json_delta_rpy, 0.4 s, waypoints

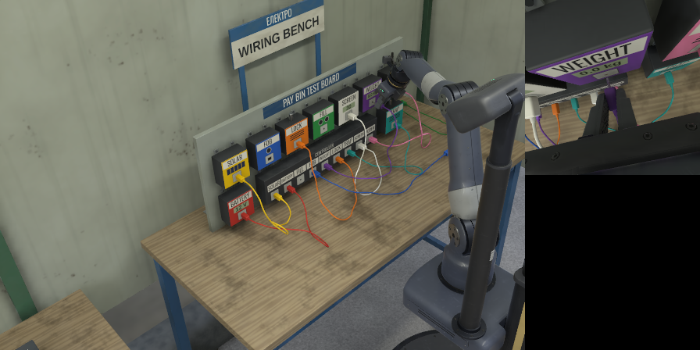R 614 -221 212, 50 1 -87, 3 -100 0, 14. Base. Camera -602 1150 1242, 67 -46 -58, -62 -78 -8

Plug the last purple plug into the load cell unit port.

{"arm": {"position": {"x": 16.6, "y": 0.1, "z": 0.3}, "rotation": {"roll": 0.0, "pitch": -0.6, "yaw": 0.1}, "grip": 0.00}, "base": {"forward": 0.1, "left": 0.0, "turn_left": 0.0}}
